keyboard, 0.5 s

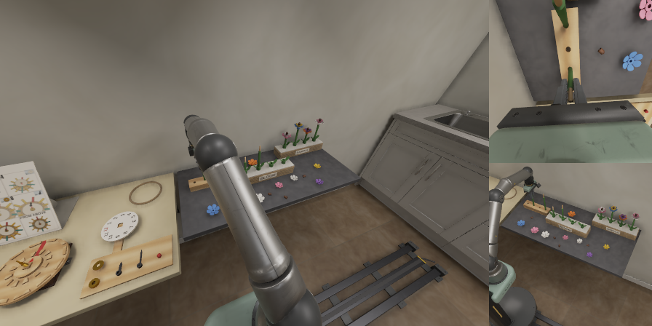R -213 526 629, 0 100 0, 36 0 -93, 12. Base. Camera 665, 0 63 78, 100 0 0

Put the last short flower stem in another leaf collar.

> d91 r55 s24 x12
